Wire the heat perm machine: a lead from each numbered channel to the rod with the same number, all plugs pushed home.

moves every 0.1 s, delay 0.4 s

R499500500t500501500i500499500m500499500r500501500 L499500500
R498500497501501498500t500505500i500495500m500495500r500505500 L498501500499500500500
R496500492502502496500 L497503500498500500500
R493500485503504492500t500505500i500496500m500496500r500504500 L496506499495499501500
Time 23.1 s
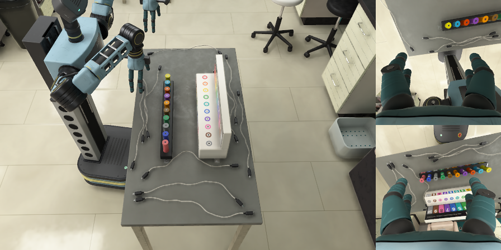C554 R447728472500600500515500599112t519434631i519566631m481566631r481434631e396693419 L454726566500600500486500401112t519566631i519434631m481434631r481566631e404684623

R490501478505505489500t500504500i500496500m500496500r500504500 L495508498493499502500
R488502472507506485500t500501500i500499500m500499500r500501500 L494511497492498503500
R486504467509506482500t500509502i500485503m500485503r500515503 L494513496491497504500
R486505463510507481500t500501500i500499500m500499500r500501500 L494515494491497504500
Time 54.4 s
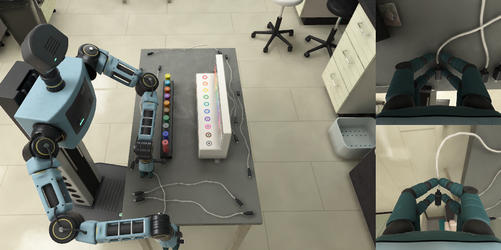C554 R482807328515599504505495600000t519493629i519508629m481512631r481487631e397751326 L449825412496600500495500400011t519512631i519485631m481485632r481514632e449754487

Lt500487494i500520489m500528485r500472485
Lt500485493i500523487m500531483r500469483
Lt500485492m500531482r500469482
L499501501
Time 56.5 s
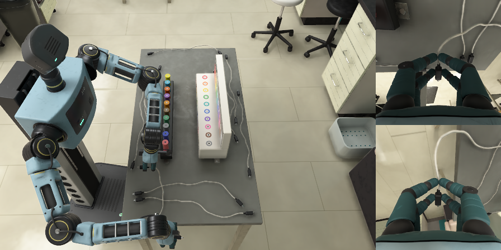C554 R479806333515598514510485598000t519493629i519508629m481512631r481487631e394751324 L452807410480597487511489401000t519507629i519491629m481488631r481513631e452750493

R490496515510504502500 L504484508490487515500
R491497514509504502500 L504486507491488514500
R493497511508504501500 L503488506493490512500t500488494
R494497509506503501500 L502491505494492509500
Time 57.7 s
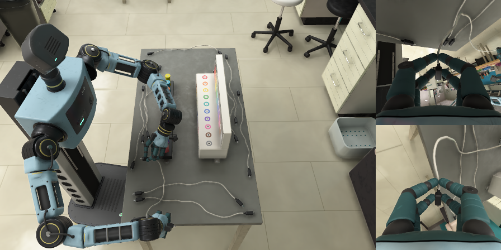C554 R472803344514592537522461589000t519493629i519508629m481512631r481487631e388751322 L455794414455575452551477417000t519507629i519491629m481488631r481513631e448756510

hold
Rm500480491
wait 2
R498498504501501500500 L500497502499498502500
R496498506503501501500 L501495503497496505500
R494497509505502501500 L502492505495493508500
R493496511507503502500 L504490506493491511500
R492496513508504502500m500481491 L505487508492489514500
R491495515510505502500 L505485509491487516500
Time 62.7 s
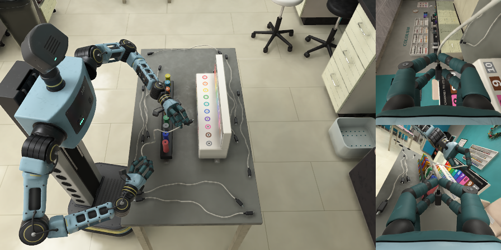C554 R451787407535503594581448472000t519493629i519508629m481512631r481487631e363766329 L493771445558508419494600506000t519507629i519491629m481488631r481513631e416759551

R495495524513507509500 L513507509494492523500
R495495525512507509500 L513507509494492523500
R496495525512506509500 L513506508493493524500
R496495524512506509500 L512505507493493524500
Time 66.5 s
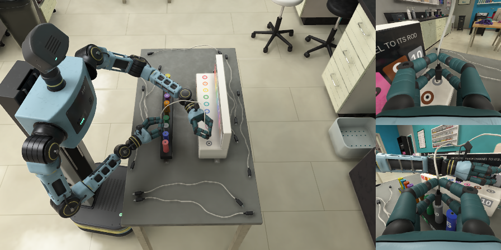C554 R464786458570499571571502430000t518493629i519508629m481512631r481487631e377788360 L519790443547512412412502453000t519507629i519491629m481488631r481513631e429769531

Re502500500
hold
R499500500
hold
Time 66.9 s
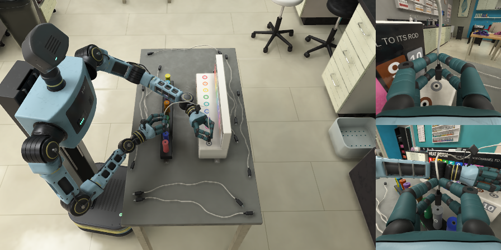C554 R468786462570503571571498430000t518493629i519508629m481512631r481487631e385787360 L521790441547504412412498453000t519507629i519491629m481488631r481513631e428774525

R499500500
hold
hold
R499502500499499500500 L500502501501500500500
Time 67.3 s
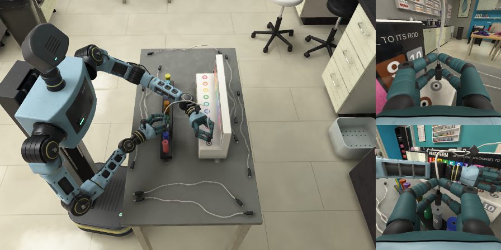C554 R468786462570503571571498430000t518493629i519508629m481512631r481487631e386787360 L521790441548504412412498452000t519507629i519491629m481488631r481513631e428774525

R499504500 L501504502502500500500
R499506500499499499500 L501507502503500501500
R499507500 L500508501
R499508500 L499508500
R499508500 L499508500
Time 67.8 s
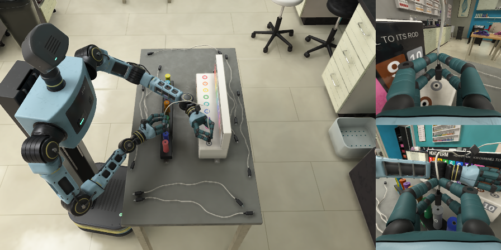C554 R468786463570504571571497430000t518493629i519508629m481512631r481487631e386787360 L521791442548504412412498452000t519507629i519491629m481488631r481513631e428774525

R499510500 L499509499
R498511500 L499510499
R499511500500500501500 L499511498501500500500
R501511500 L500510498
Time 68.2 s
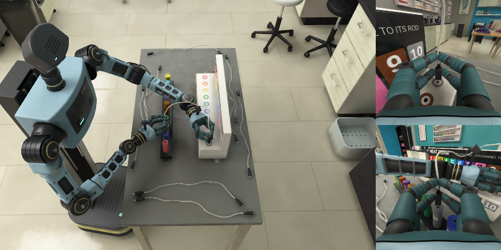C554 R468789463570504572572497430000t518493629i519508629m481512631r481487631e385787361 L521794442547507412412498452000t519507629i519491629m481488631r481513631e428774525

R500508499500500502500 L500509500500500501500
R499508497501500502500 L499506502499500502500t500489494
R498507499500500501500 L498506501499500501500
R498507501499500499500 L497506498501500499500
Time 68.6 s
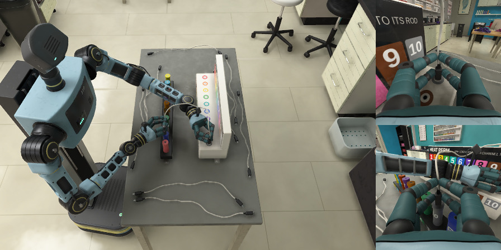C554 R468792463569503572572496431000t518493629i519508629m481512631r481487631e383788363 L521797442547507412412499452000t519507629i519491629m481488631r481513631e428775523

R500507502498500501500 L499505496502500501500
R502507502498500504500 L501505496502500503500t500488494
R502507500499500504500 L500505498
R500507499500500502500 L499505499500500501500
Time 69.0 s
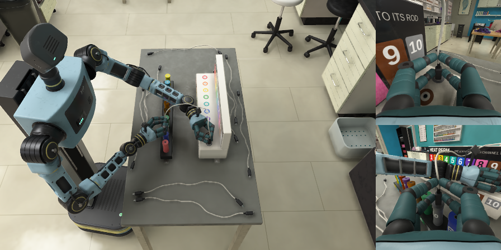C554 R468792463569503572572497431000t519493629i519508629m481513631r481487631e382789363 L521797442548506412412498452000t519507629i519491629m481488631r481513631e428775522

L499506500
hold
hold
hold
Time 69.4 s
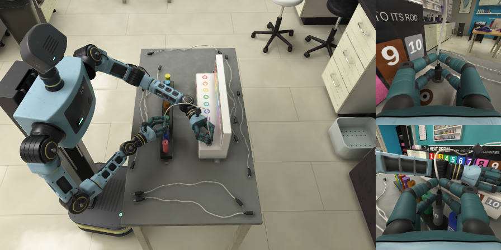C554 R468792463569504572572497431000t519493629i519508629m481514631r481488631e384788363 L521797442548508413412498452000t519507629i519491629m481487631r481512631e429775522

R499508499
R499509499
R499510499
hold
R499510499
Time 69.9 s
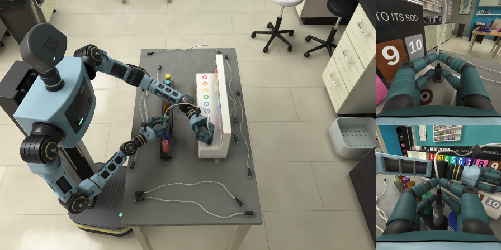C554 R468792463569503572572497431000t519493629i519508629m481514631r481488631e383788363 L521797442548507413412498452000t519507629i519491629m481488631r481512631e428775522

hold
hold
R499506499t500507497i500488495m500481492r500516492 L499504499t500491495i500516491m500523488r500477488
R499503499t500500499i500496498m500490496r500508496 L499502499t500500499i500505497m500511494r500489494
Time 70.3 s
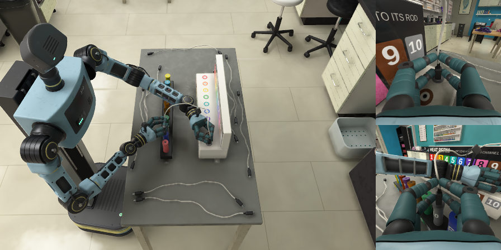C554 R468792463569503572572497431000t519493629i519508629m481514631r481488631e382789364 L521797442548507413412498452000t519507629i519491629m481488631r481512631e428775522

R499502499t500493501i500505501m500500499r500498499 Lt500511502i500492501m500496499r500504499
Rt500490502i500509502m500503500r500495500 L499502499t500515502i500488502m500491500r500510500
Rt500490502i500510502m500503500r500495500 Lt500515502i500486502m500490500r500510500
R498499499500500500500t500495501i500509502m500503500r500496500 L498498501t500508501
R496498498i500503501m500501500r500498500 L494495507501501498500t500502500i500496500m500497500r500503500
R495498496r500500499 L490492514503501495500i500499500
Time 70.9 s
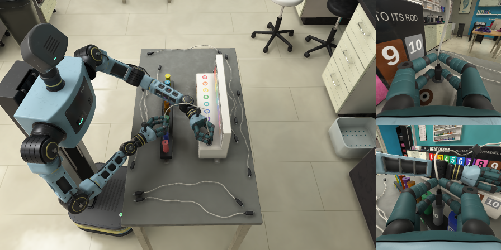C554 R468792463569504572572497431001t519491629i519509629m481514631r481487631e383789363 L521797442548507412412498452002t519509629i519490629m481486631r481513631e428775522

R494498495i500499500r500501500 L487488521505500491500i500501500e488495523
R493499493 L485486524507500487500e485495526
R491498492 L486486522508500483500e485496522
R491498491 L489487517510500481500e487499516
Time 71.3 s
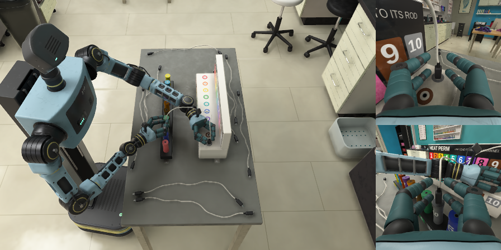C554 R468793463569504572572498431020t519483631i519518631m481517631r481482631e382788362 L521797442548508412412498452029t519523631i519477631m481477631r481522631e428775523

R491497491 L492489511511501479500e490501509
R491497491 L495492507512501478500e492502505
R491496492 L496494505512500478500
R492495492500500500500 L496493504511500478500
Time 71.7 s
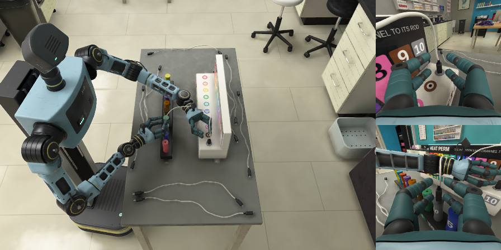C554 R466792461569505572572498431019t519483631i519518631m481517631r481483631e381788360 L517794450549508413413512452028t519522631i519478631m481478631r481522631e423774531

R492494492 L496494504512500478500
R492494492499500501500 L496493504512500478500
R492494492 L496495504512500478500
R492493492 L496496505511500478500
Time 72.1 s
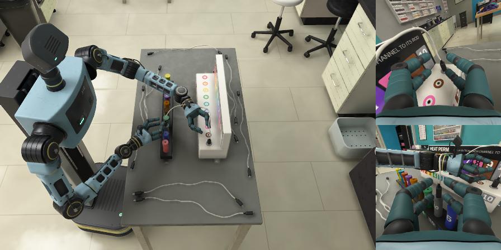C554 R463791458569505572572498431019t519483631i519518631m481517631r481483631e378787357 L515790453550507414419539456028t519522631i519478631m481478631r481522631e420774534

R492494492 L495497506511500478500
R492494492499500500500 L495498507512500478500
R492494492 L494498507512500478500
R492494492499500501500 L495498507512500478500
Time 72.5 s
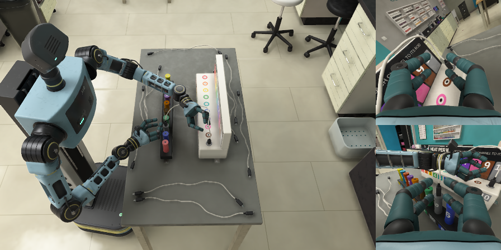C554 R461789455569506572572498431019t519483631i519518631m481517631r481483631e378786354 L514789455552506415432563463028t519522631i519478631m481478631r481522631e417775534

R491495492 L494498509512500478500
R491495491499500501500 L492498513512500479500e488503502
R490494490 L484498526510500481500e480501510
R489493489499500501500 L477498539509500484500e471498517
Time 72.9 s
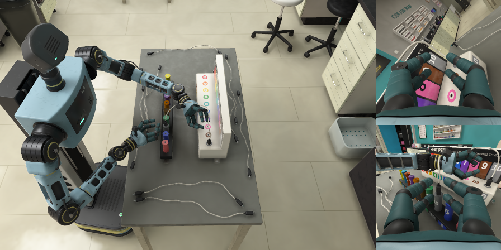C554 R458788453569507572572497431019t519483631i519518631m481517631r481483631e377784350 L513788457553504415450583473028t519522631i519478631m481478631r481522631e414778533

R489494490499500501500 L471499552505500490500e464495523
R490494491499500501500 L467499558501500497500e462490525
R491495492e500491488 L465498561497500504500
R491495492499500501500e499491488 L465497561494500510500
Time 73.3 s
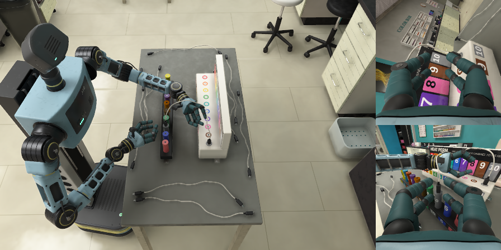C554 R456786450569508572572498431019t519483631i519518631m481517631r481483631e376782346 L510787461553503415472595485028t519522631i519478631m481478631r481522631e409779534

R492495492 L466496562492501513500
R492495492499499501500 L469492562493502514500
R493496494499497502500 L483480558499505512500e490477522
R494498497498495503500 L498463556505509508500i500491501
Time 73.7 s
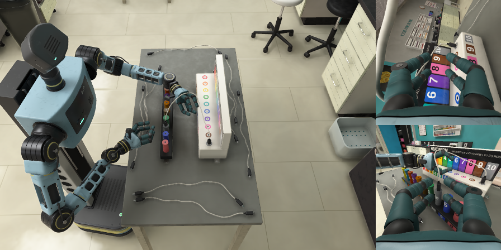C554 R452784447569510572572498431019t519483631i519518631m481517631r481483631e374779342 L501787480554502416478597489028t519522631i519478631m481478631r481522631e397776543

R494501502496493505500 L511449554510512503500i500483503
R497505503495492507500 L520448538515514501500i500494501
R500512497493491510500 L527446524518513498500
R500517493491492512500 L526447518521512497500e544451516
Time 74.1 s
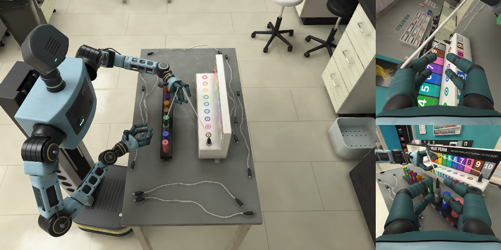C554 R451783443568512572573499431019t519483631i519518631m481517631r481483631e374776338 L492786495551508415464592486014t519522631i519492628m481478631r481522631e388769551

R497519493489493514500 L521451517522510495500i500501500e537454511
R494521495486494515500 L516456519522509494500e532459506
R492520496484495515500 L513464517522507494500
R491520495483496515500 L511472513522507495500
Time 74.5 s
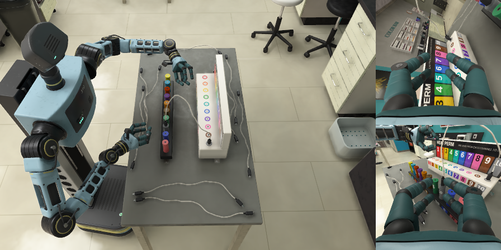C554 R449784445561520577578501438019t519483631i519518631m481517631r481483631e382770333 L497770512539521410461592505028t519522631i519477631m481478631r481522631e399756559

R491517495484496514500 L510481508521505496500
R492514496485497512500 L510488505519504496500
R492510497488497510500e524484505 L508494502515503497500
R493507498490498507500 L505498501511503498500
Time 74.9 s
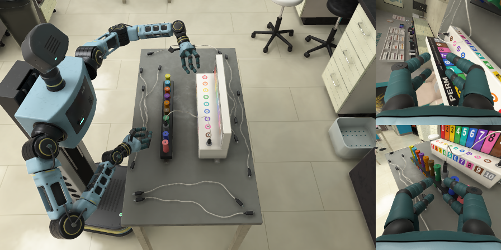C554 R448791443551540577582505443019t519483631i519518631m481517631r481483631e393760329 L503756517531541414469590532028t519522631i519478631m481478631r481522631e411742561

L502500500507502499500
hold
R499500499499500501500 L499499499
R499500499
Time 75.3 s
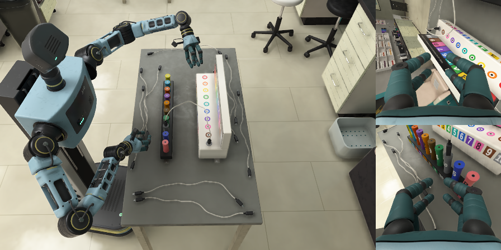C554 R445797442541559570583508445019t519483631i519518631m481517631r481483631e402754330 L507752520528557423475582552028t519522631i519478631m481478631r481522631e417739559

hold
hold
B500500499
B501501494
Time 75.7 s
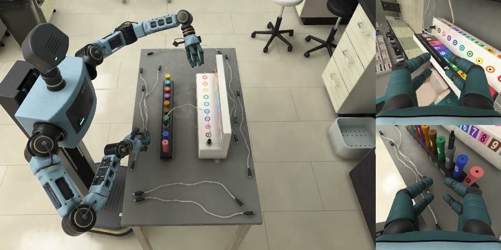C554 R444798441538564567583508445019t519483631i519518631m481517631r481483631e405753331 L508752520527562426477579557028t519522631i519478631m481478631r481522631e419739558

B503502484
B506504473
B508505462
B510506453
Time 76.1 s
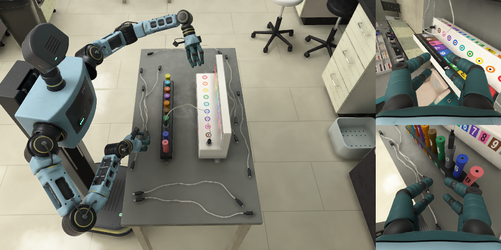C554 R444798441538564567583508445019t519483631i519518631m481517631r481483631e405753331 L508752520527562426477579557028t519522631i519478631m481478631r481522631e420739558

B512507445
B514508437
B515508431
B516509426
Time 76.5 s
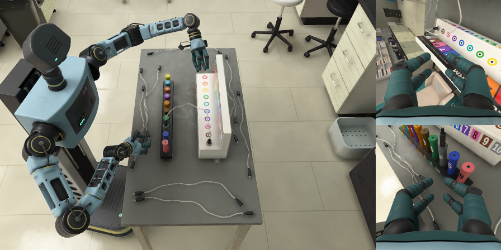C554 R446798436543564564579508439019t519483631i519518631m481517631r481483631e399753329 L516752510522562424481579559028t519522631i519478631m481478631r481522631e431739555

B517509422
B518510420
B518510420
B517510421
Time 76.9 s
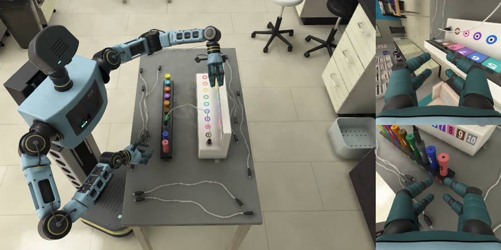C554 R450798423554564555566508426019t519483631i519518631m481517631r481483631e383753326 L532752483507562422492579561028t519522631i519478631m481478631r481522631e456739542

B516509423
B515508427
B515508433
B513507440
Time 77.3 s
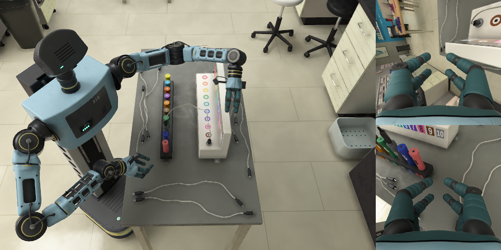C554 R451798405565564541547508412019t519483631i519518631m481517631r481483631e363753327 L544752444489562422507579561028t519522631i519478631m481478631r481522631e485739520

B511507448
B509506457
B507504466
B505503477
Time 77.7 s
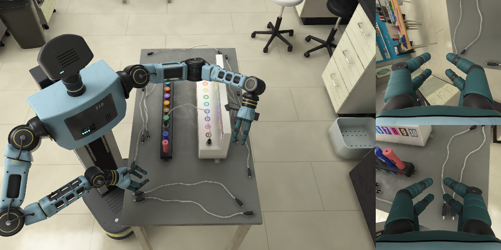C554 R447798389573564526527508404019t519483631i519518631m481517631r481483631e345753332 L547752406472562427520579559028t519522631i519478631m481478631r481522631e506739493

B503502488
hold
hold
hold
